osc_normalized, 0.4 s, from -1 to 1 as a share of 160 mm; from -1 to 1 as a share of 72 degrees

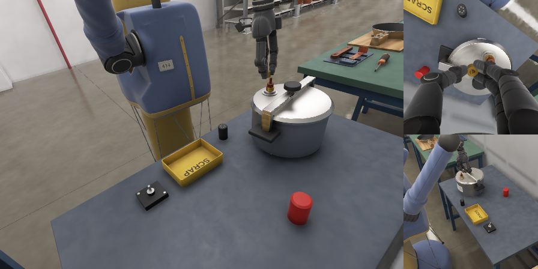R 598 121 1038, 10 5 -99, -52 86 -1, 10, tips 0 -17 175, 15 14 177, -15 18 178. Base. Camera 1106 -404 1322, -72 37 -59, 52 85 -10

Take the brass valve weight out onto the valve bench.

[0.249, -0.519, -0.102, 0.098, -0.176, -0.066, 1.00, 0.000, 0.000, 0.000, 0.000, 0.000, 0.000, 0.000, 0.000, 0.000, 0.000, 0.000, 0.000]
